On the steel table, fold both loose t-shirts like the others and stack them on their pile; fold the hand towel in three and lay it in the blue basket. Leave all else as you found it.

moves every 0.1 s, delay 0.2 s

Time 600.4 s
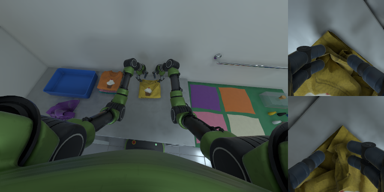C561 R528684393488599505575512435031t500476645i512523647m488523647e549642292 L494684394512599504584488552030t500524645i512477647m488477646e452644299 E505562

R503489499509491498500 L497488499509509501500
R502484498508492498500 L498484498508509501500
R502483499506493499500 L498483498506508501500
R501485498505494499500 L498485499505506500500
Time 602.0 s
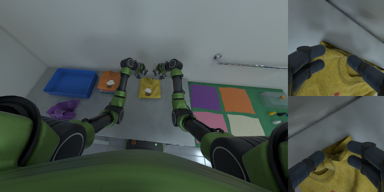C561 R529677394490597521585520452031t500476645i512523647m488523647e550644289 L493677396514597520592480533030t500524645i512477647m488477646e450646296 E505562

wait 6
R500499497500499500500t500498500i500502500m500502500 L500499498500501500500t500503501i500497500m500497501
R501499495500497500500t500492500i500507500m500508500 L500499496500502500500t500508501i500492500m500492501
R501500492499495500500i500507500 L499500492499504500500t500507500m500493500
R502500489499494500500t500495500 L498501489498506500500
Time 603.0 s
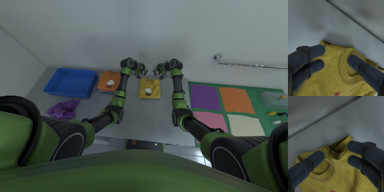C561 R529677393489597521586520453036t500473646i512526647m488526647e550644288 L493677395514597519593480532036t500527646i512474647m488474647e450646296 E505562

R502502485498491500500 L498502485497509501500
R502504482497489500500 L498504483497511501500t500501500m500499500
R501506481496487500500 L498506482497513501500
R501507482496487500500 L499508483496513500500
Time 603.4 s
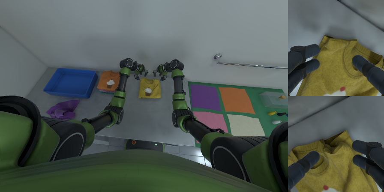C561 R530678389488598518590519461046t500468646i512531647m488531647e551645287 L492678391515598516595482524045t500532645i512469647m488470647e450646296 E505562

R501509485496487500500 L499510486496513500500
R500511488496487500500 L500511488496513500500
R500513491496490500500 L500513491497510501500
R499515493497493500500 L501515492497507501500
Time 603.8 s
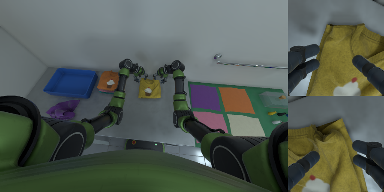C561 R530681384485598511595517475046t500468646i512531647m488531647e552644288 L492681386516598509598483510045t500532645i512469647m488469647e449646296 E505562

R499518494498495500500 L501518494497505501500
R498521495498496500500 L502520494497504500500
R498520496498496500500 L502519496498504500500
R498517497 L502517497
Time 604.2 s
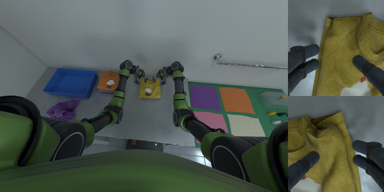C561 R530686382485599507597517481046t500468646i512531647m488531647e552644288 L492686384516599505599484503045t500532645i512469647m488469647e449646296 E505562

R498512498499498500500 L501513499499502500500
R498508499 L500509499
R499504499
hold
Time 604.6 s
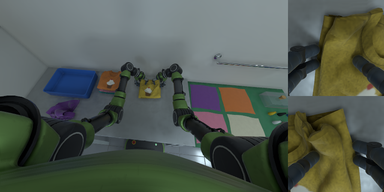C561 R529692381484599505597516484046t500468646i512531647m488531647e552644289 L493692384516599502599484500045t500532645i512469647m488470647e449645297 E505562

hold
R499502499t500502500i500498500m500498500 L501501499t500499500i500502500m500501500
R498502499t500505500i500495500m500495500 L502501499t500495500i500505500m500505500
R497502499 L503501499
R496501499500500500500t500505500i500495500m500495500 L503501499t500495500i500505500
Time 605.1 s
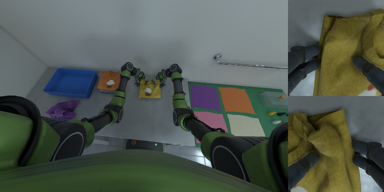C561 R529693382485599505597516484042t500470646i512529647m488529646e552643290 L493693384516599502599484500042t500531645i512471647m488471646e449645298 E505562

R496501499t500505500i500495500m500496500 L503501499t500495500i500505500m500504500
R496501500t500505500i500495500m500496500 L504500499t500495500i500505500m500504500
R496500500t500505500i500495500m500496500 L504500499t500495500i500505500m500504500
R496500500t500505500i500495500m500496501 L504500499t500495500i500505500m500504500
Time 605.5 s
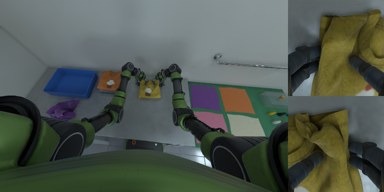C561 R528693382485599505597516484032t500475646i512524647m488525646e551643290 L494693384516599502599484500033t500526646i512476647m488476646e450645298 E505562

R496500499t500505500i500495500m500496501 L503500499t500495500i500505500m500504500
R496500499t500505500i500495500m500495500 L503500499t500495500i500505500m500504500
R496501499t500506500i500495500m500494500 L503500499t500495500i500506500m500504500
R496501500t500506500i500495500m500494500 L503501499t500495500i500506500m500504500
